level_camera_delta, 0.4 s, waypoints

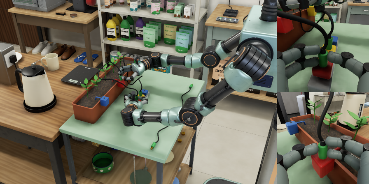R -117 874 1473, -86 18 -47, -49 -5 87, 11, tips 0 -15 129, 12 12 130, -12 14 130. L -25 941 1377, 15 18 97, 99 6 -16, 11, tips 0 15 129, 12 -12 130, -12 -13 130. Base. Camera 1827, -1 55 83, 100 2 0

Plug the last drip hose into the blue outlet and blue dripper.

R508499504500500500516t500492500i500510501m500508501 L498500491500500500516t500509501i500490501m500492501 B500500500
